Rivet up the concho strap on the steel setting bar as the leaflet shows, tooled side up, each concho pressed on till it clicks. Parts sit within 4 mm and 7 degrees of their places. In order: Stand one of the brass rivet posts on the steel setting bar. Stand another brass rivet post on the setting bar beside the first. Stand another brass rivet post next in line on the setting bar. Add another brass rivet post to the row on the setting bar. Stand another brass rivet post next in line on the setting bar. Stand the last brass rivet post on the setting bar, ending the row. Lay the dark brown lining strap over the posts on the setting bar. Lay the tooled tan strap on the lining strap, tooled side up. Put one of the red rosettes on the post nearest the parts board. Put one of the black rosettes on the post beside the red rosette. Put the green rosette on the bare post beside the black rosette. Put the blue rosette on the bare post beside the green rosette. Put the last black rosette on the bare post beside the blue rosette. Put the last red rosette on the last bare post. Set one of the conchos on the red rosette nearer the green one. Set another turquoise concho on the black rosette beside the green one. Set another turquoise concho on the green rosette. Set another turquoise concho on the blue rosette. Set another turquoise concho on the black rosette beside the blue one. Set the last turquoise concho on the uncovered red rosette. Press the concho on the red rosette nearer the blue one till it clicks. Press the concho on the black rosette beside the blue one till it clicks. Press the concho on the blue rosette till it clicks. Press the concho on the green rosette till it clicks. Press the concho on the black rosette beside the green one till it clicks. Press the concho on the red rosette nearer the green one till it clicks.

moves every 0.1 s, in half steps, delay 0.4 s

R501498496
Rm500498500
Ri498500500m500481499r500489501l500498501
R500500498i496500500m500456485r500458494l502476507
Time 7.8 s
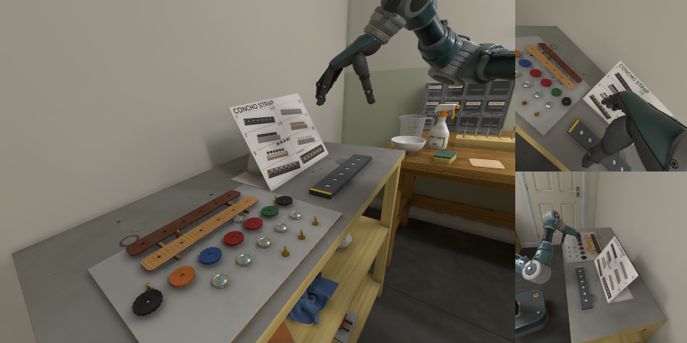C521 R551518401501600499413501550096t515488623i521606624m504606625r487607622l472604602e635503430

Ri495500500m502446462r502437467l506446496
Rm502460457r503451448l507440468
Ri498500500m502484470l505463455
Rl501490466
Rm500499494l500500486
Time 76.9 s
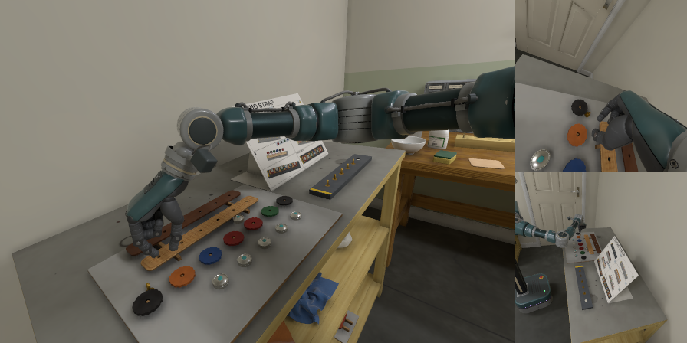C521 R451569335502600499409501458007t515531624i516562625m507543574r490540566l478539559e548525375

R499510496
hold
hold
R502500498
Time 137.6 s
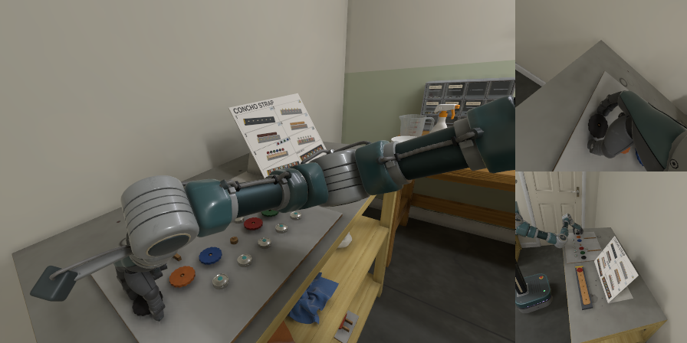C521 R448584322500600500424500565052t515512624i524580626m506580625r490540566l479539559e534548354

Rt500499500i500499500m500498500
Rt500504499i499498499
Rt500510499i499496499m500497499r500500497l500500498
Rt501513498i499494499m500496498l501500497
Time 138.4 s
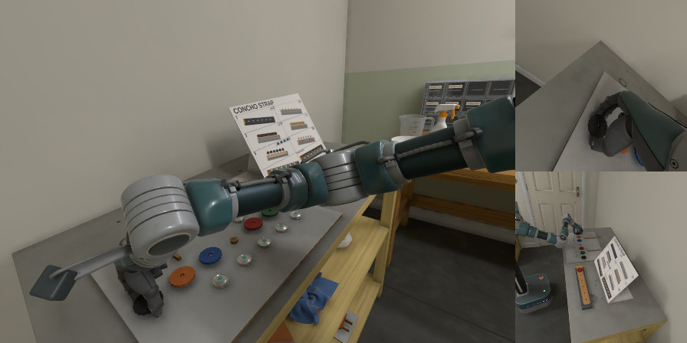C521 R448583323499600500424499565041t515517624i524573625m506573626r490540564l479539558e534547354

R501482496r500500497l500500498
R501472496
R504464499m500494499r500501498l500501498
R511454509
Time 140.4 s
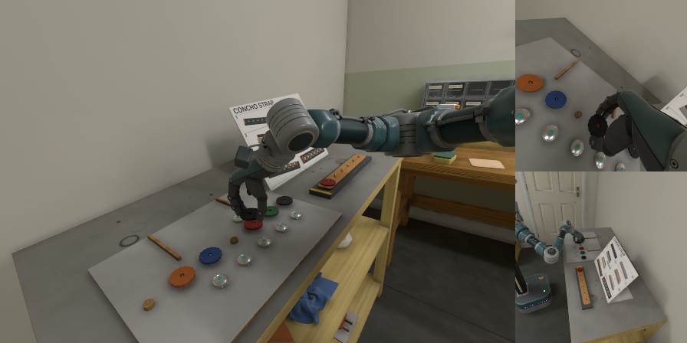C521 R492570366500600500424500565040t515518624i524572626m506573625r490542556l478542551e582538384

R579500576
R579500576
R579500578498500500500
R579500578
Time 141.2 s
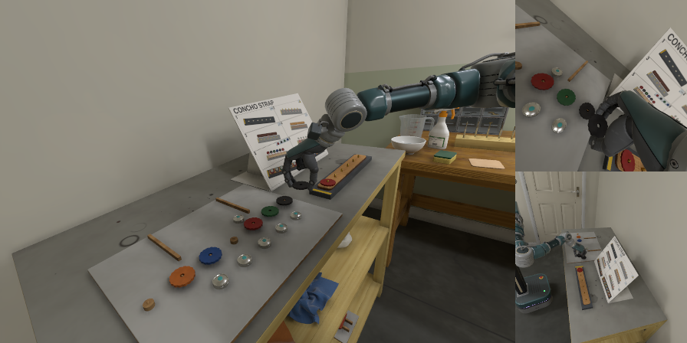C521 R526570400501600500424501564040t515518624i524572626m506573625r490542556l478542551e625513383

R577504574
R565510564502502500500
R551516550
R532520530
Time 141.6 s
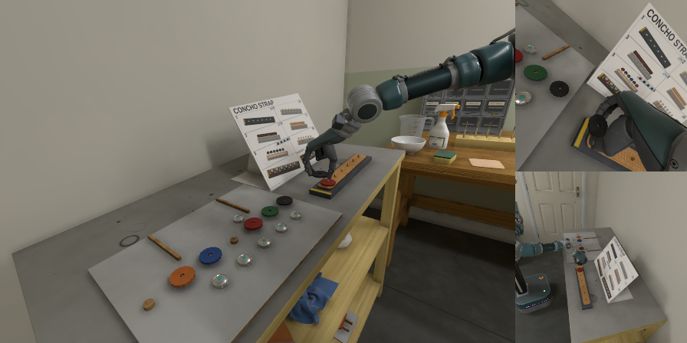C521 R542570416501600500423501564040t515518624i524572626m506573625r490542556l478542551e636499377

R518522516
R506518503
R502514498
hold
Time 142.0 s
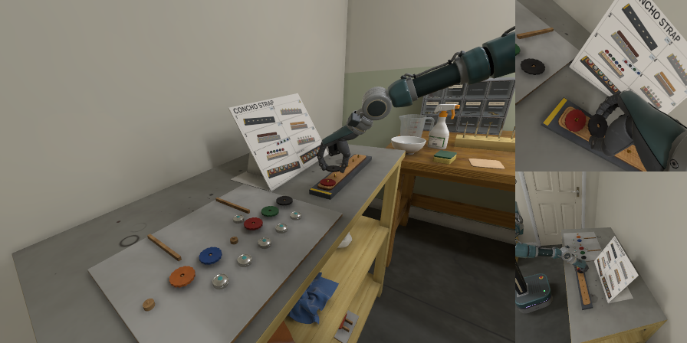C521 R555573429501600500424500565040t515518624i524572626m506573625r490542556l478542551e640494374

R499502496
hold
hold
hold
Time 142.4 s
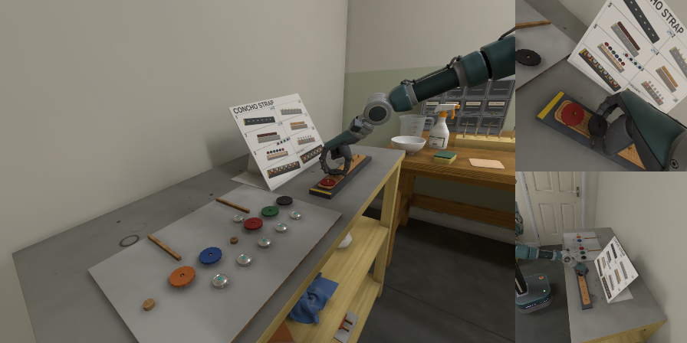C521 R557576430501600500424500565040t515518624i524572626m506573625r490542556l478542551e639494374

hold
hold
R499500496
hold
hold
R499498496
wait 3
R500500498
R500502498
R500504498
R499506496
R499506496
R499506496
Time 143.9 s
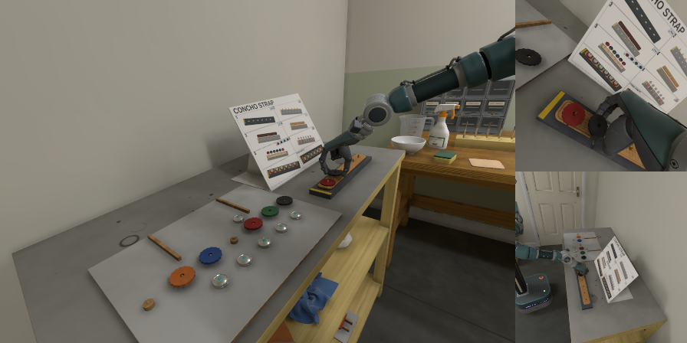C521 R556577430501600501424500565040t515518624i524572626m506573625r490542556l478542551e639494374

R502504498
hold
hold
hold
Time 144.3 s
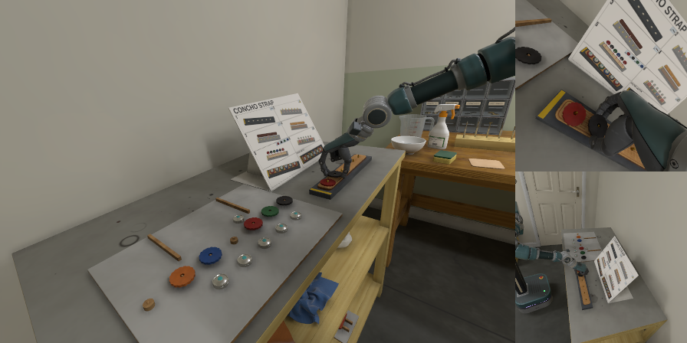C521 R556578430501600500424500565040t515518624i524572626m506573625r490542556l478542551e639495375

R499500496t500506499i500497499m500497499
Rt500501500i500499500m500499500
Rt500499500i500501500m500501500
Rt500499500i500502500m500502500
Rt500498500i500503500m500503500
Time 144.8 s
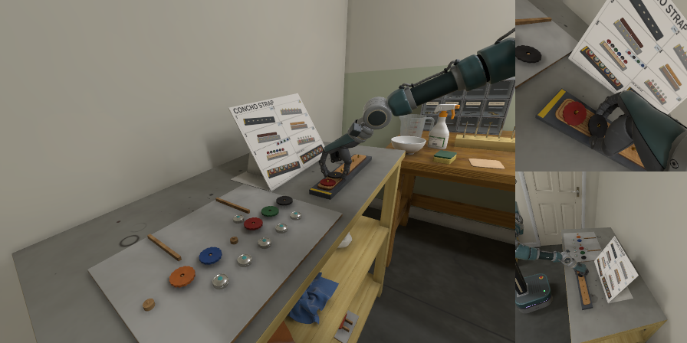C521 R556579430501600501424500565040t515518624i524572626m506573625r490542556l478542551e638495375

Rt500498500i500503500m500503500
Rt500494500i500508500m500507500r500500503l500499501
Rt500496500r500499504l501498505
Rt500498500r500497504l500499504
Rr500499505l500499503
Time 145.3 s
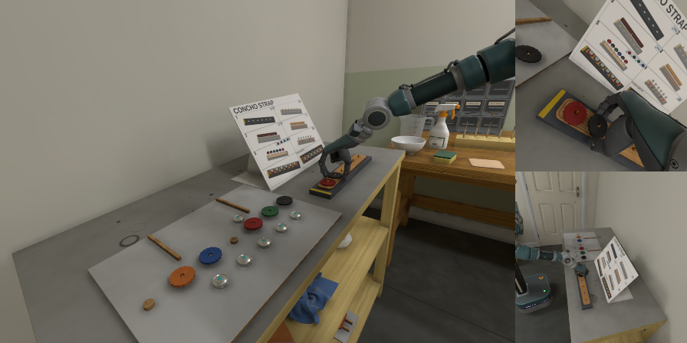C521 R556579430501600501424500565044t515515624i524575626m506575625r490542556l478542551e638495375

R502492498r500500504l500500502
R501482496r500501503
R499470494r500500502l500500502
R495458493r500500502
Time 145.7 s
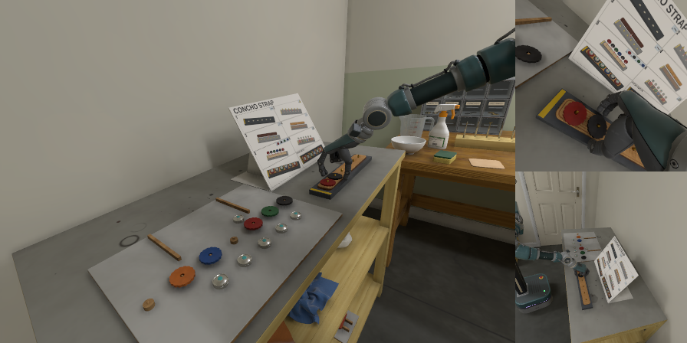C521 R556579430501600501424500565056t515511624i524582626m506582626r490541560l478540555e638495375

R479456481l500500502
R454460460l501500501
R432472443
R421484436l501499501
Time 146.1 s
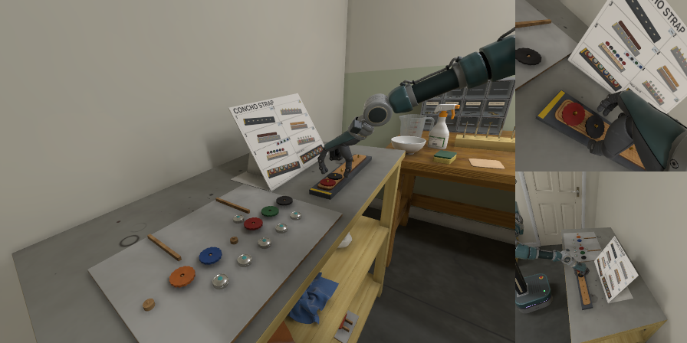C521 R556576430501600501424500565056t515511624i524583626m506582626r490540564l478540557e639494374

R418494432
R420498432
R420498432
R420498432500498502500
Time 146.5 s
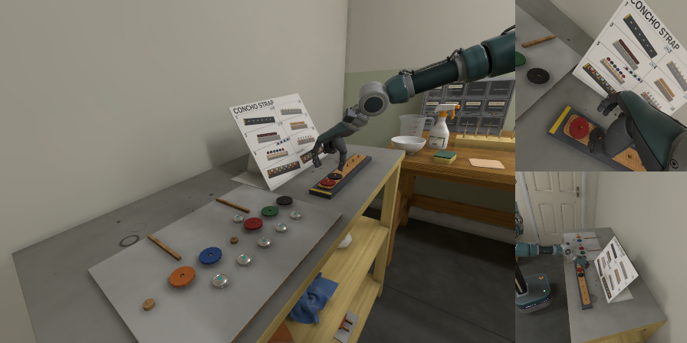C521 R548568423501600501424500565056t515511624i524583626m506582626r490540566l479540559e638495375

R421498434
R423498434
R420500432
R420504432e415564513
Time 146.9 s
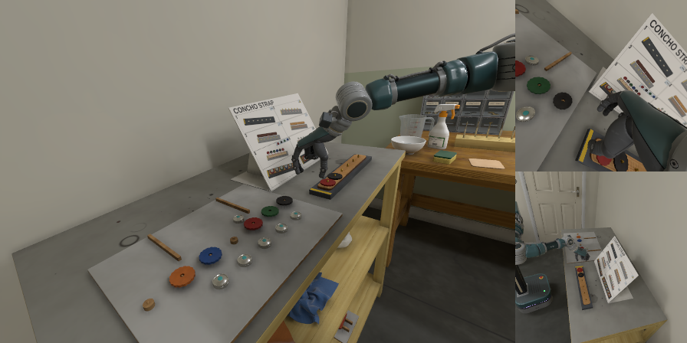C521 R531568410501600500424500565056t515511624i524583626m506582626r490540566l479539560e630506381

R430512441
R445520453
R468528470
R486530484
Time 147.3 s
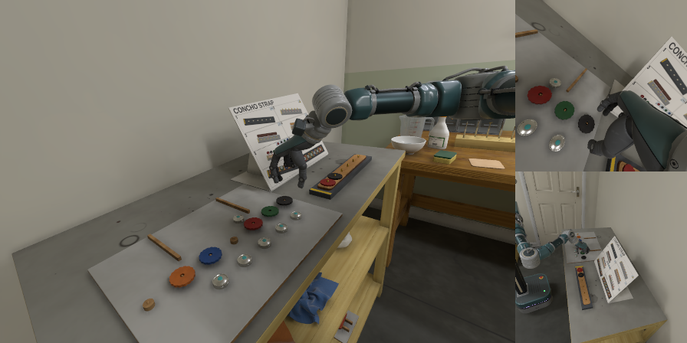C521 R514568397500600500424500565056t515511624i524583626m506582626r490540566l479539560e616522385

R497524494
R499516496
R500510498
hold
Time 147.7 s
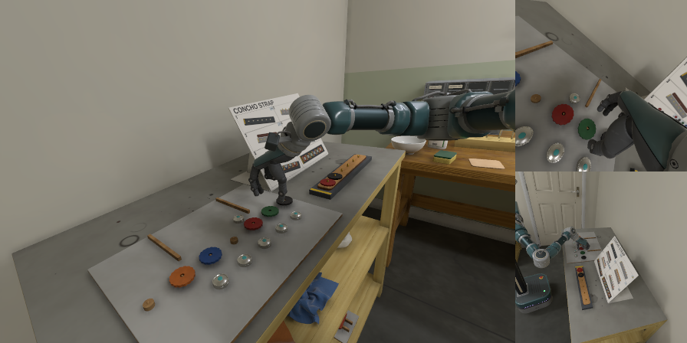C521 R502572387500600500424500565056t515511624i524583626m506582626r490540566l479539560e602531386

hold
R502500498
hold
hold
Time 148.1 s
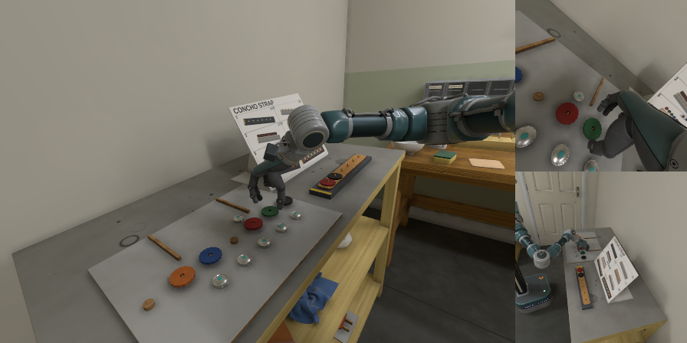C521 R501576387500600500424500565056t515511624i524583626m506582626r490540566l479539560e602533386

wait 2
R504510497
R504524499502500502500
R504528499
R502524498
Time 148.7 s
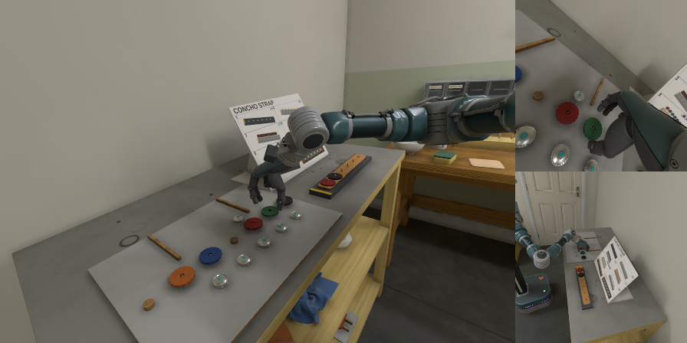C521 R501577387500600500424500565056t515511624i524583626m506582626r490540566l479539560e602533386

R502518498
R500510498
R500504498
hold
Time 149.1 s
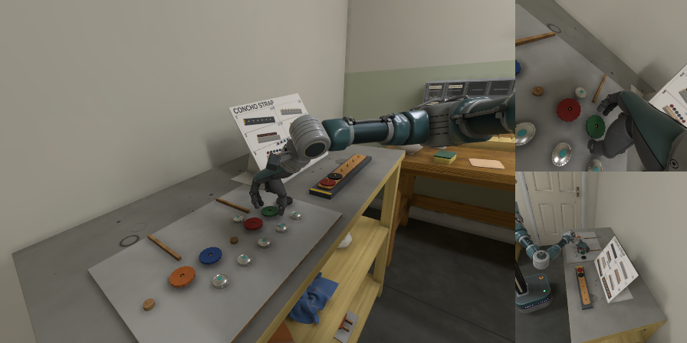C521 R502581387499600501424499565056t515511624i524583626m506582626r490540566l479539560e603534385

hold
R501500496t500506500i500495500m500495500
R501496496
Ri500495500m500495500
R500496498t501505500i500495500m500494500
